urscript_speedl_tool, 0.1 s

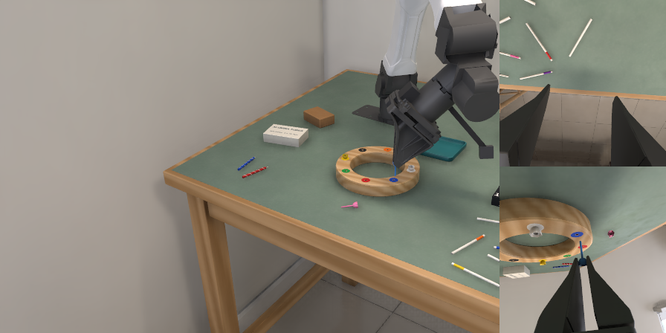R 230 466 830, -69 72 8, -13 -1 -99, 10. L 460 408 495, -4 100 -1, 66 2 -75, 75. Camera 535, -4 48 88, 100 9 0

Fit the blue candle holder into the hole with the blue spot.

speedl(in_tool([0.008, -0.002, 0.006, -0.01, -0.02, -0.02]), a=5) # right
rq_move(228) # right
speedl(in_tool([0.000, 0.000, 0.000, 0.00, 0.00, 0.00]), a=5) # left
rq_move(0) # left
